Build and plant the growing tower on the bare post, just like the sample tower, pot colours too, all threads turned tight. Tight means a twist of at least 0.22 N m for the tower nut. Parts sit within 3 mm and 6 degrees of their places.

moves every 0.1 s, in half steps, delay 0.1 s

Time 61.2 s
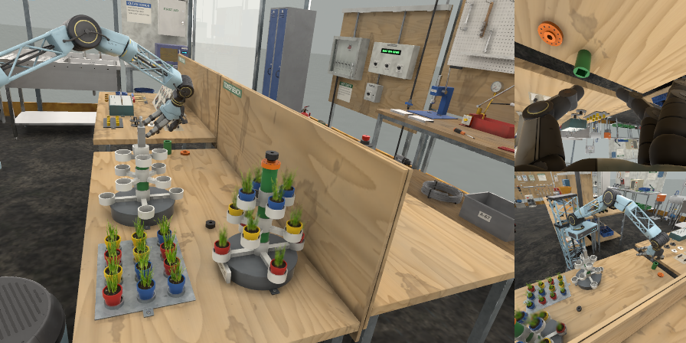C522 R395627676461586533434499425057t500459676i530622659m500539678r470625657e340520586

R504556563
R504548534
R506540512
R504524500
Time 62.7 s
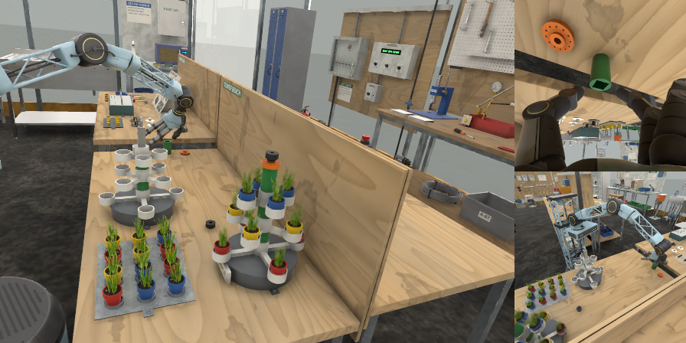C522 R395639685464587535431500428057t500459676i530622659m500539678r470625657e341531591

R500510500
R500520500t500501500i500503497m500498500
R500528500t500505500m500495500
R502528499t500506500m500493500
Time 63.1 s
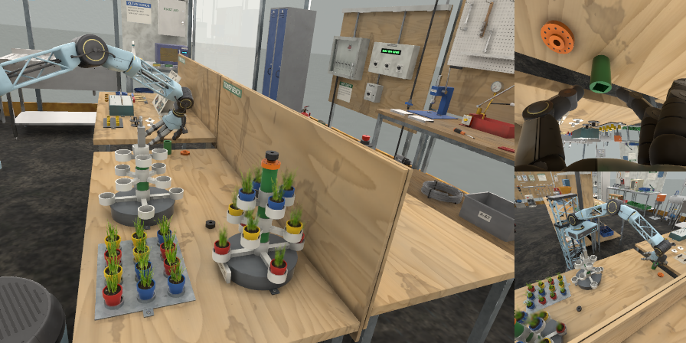C522 R395642685464587534431500428056t500459676i530622660m500538678r470625657e342533592

R500524500t500509500i500503497m500491500
R500516500t500510500m500494500
R500508500t500505500m500494500
Rt500501500m500499500
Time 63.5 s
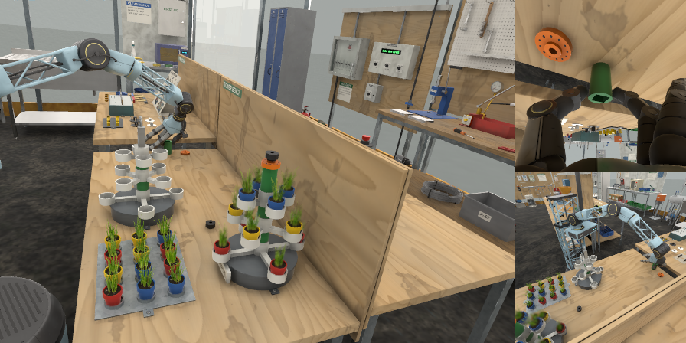C522 R395646685464587535431500428039t500468676i530621661m500531678r470625657e343536592

Rt500502499i500503497m500493498r500499501
Rt500506498i500499500m500488496r500493506
Rt500509497i500496504m500484495
Ri500494505r500492506
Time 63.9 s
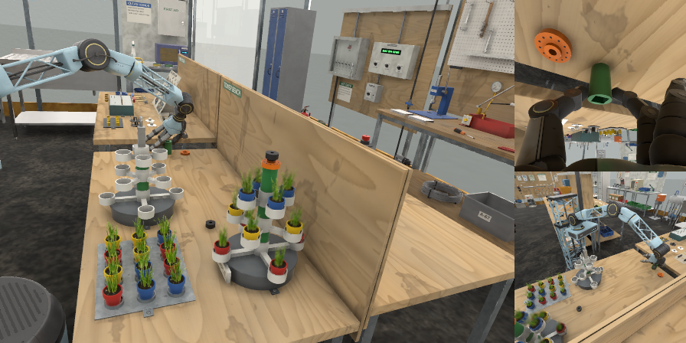C522 R395647685464587535431500428037t500468675i530618663m500529678r470622660e343536592

Rt500509498i500494504r500492506
Ri500494504r500492506
R499490498i500495504r500492505
R499470498i500493504r500492505
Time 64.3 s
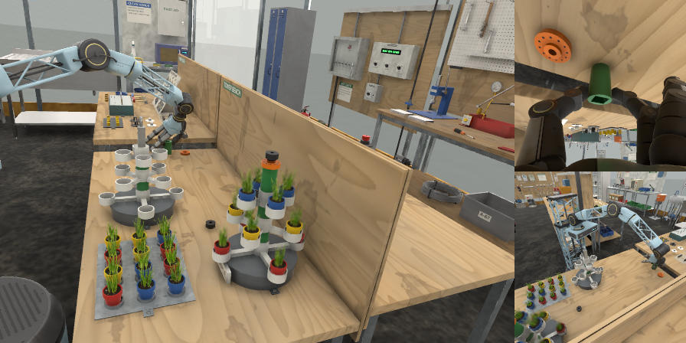C522 R395647685464587535431500428037t500468675i530611668m500528678r470613666e343536592

R502446486r500492505
R504428464r500492505
R507420440500496500500i500495503r500492505
R509416418500488500500i500494503r500493504
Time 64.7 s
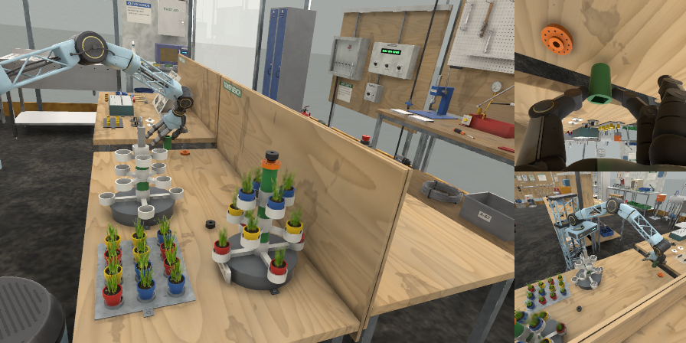C522 R396635680464586535431500428037t500468675i530604672m500528678r470603673e341523587

R510418407498476501500
R512422401498464501500
R513428403498454501500i500497501
R513434403498446501500
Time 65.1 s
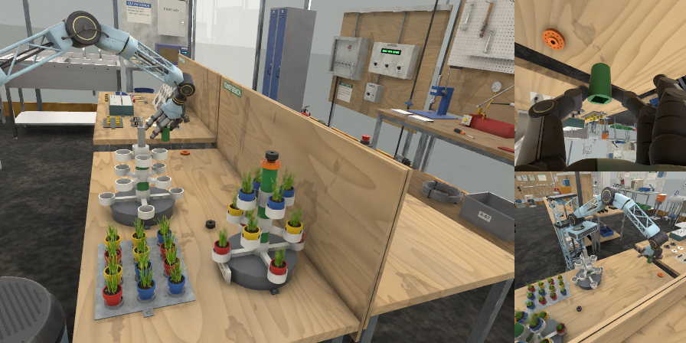C522 R398620663459587529443501418037t500468675i530598675m500528678r470597676e341512580

R511436404498440501500i500497501
R510438407498436501500
R511440409498434501500
R511444409498430501500
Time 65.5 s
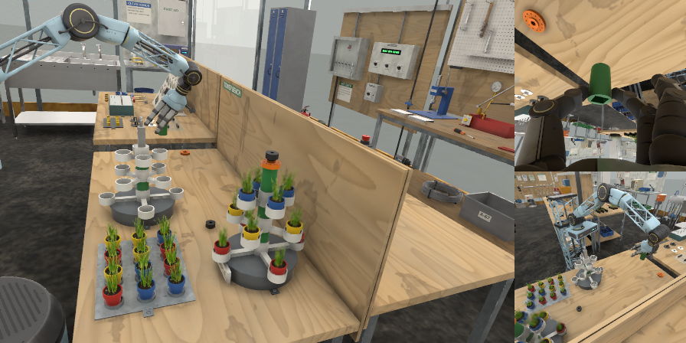C522 R400606642452587510480501402037t500468675i530595676m500528678r470597676e344507573

R511444409498428501500
R507444410498426501500
R506446411496424502500
R507446413496424502500
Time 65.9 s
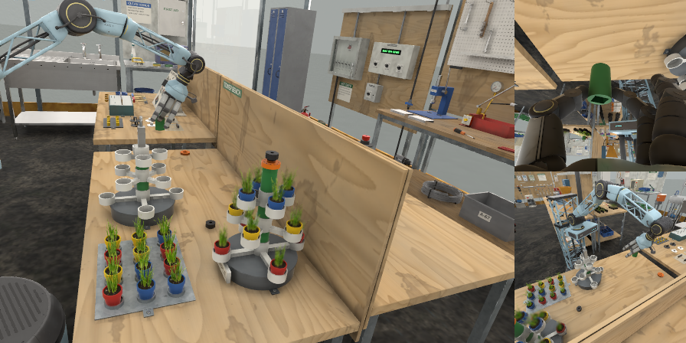C522 R402594623453587486531501405037t500468676i530595676m500528678r470597676e343502569

R507448413497424499500
R506446411497422499500
R505446410497422499500
R506448409497424499500
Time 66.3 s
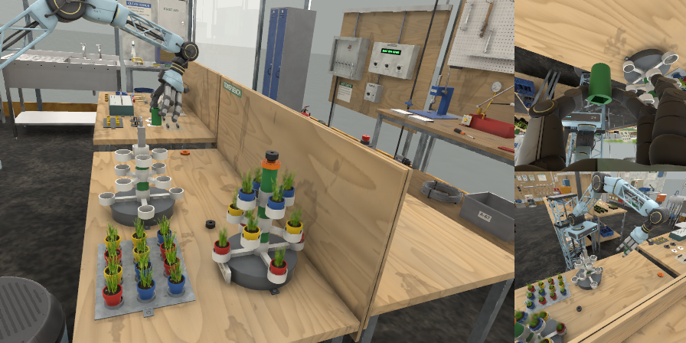C522 R403583603468587463576500435037t500468676i530595676m500528678r470597676e336491564

R506448407497424499500
R506446407499424498500
R506446407500426500500
R505448405498430501500
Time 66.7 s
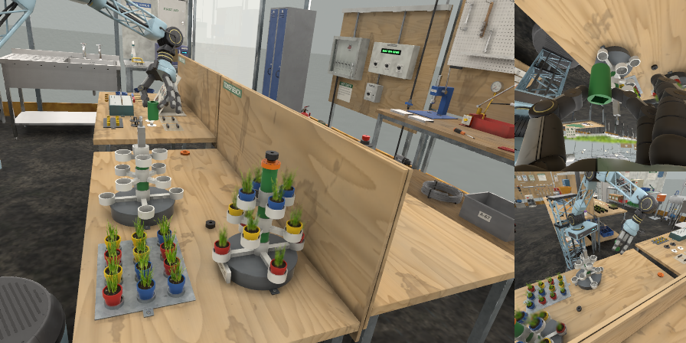C522 R405571581496587451600500491037t500468676i530595676m500528678r470597676e320470547

R506450404497432499500
R507450401499434498500
R506448395499438498500
R506450391499444498500
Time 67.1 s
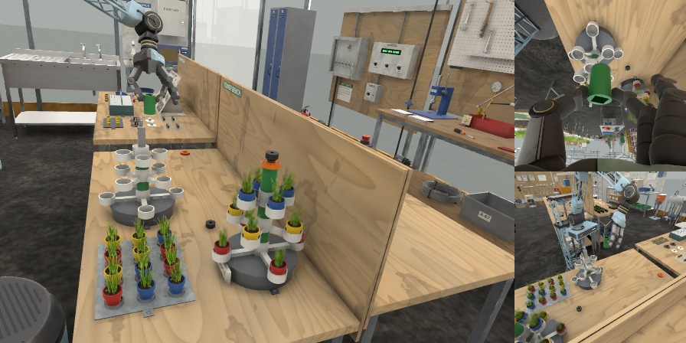C522 R407561560520587454592500540037t500468676i530595676m500528678r470597676e303457528

R509454392500452500500
R509460392500462500500
R510474398500474500500
R508494417
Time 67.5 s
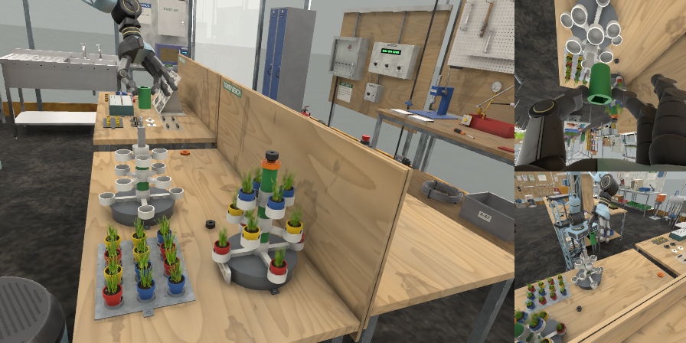C522 R409552537534587463574500567037t500468676i530595676m500528678r470597676e289451512

R506510443
R503520471
R501516488
R499510498
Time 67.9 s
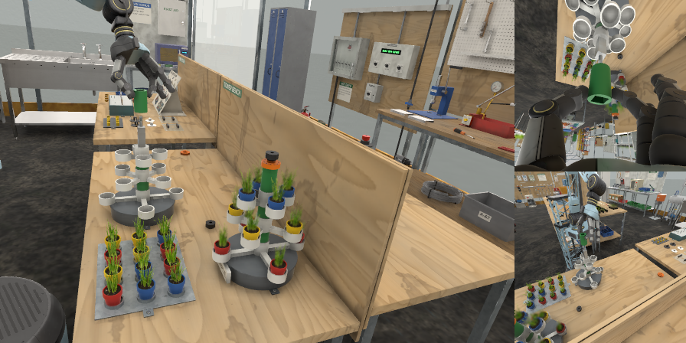C522 R410554527534587464572500569037t500468676i530595676m500528678r470597676e288450510

R500504500
hold
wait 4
R499500503
hold
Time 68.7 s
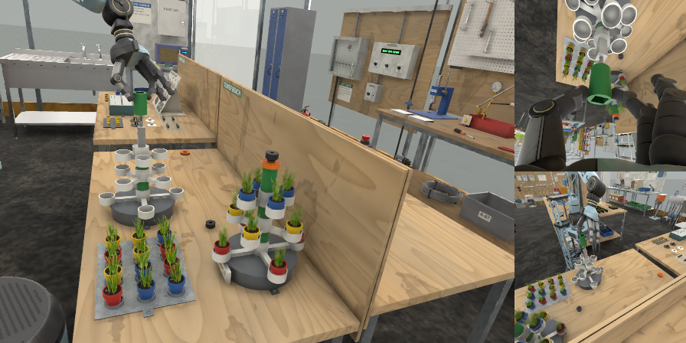C522 R410555527534587464572500569037t500468676i530595676m500528678r470597676e288451510

hold
hold
R502506499500502500500
R503512501498504501500
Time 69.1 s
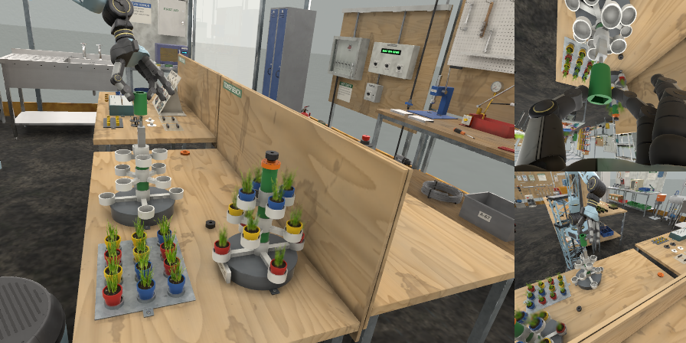C522 R410555527534587464572500569037t500468676i530595676m500528678r470597676e288451510

R503524501498504501500
R500534500
R499540498
R500538500
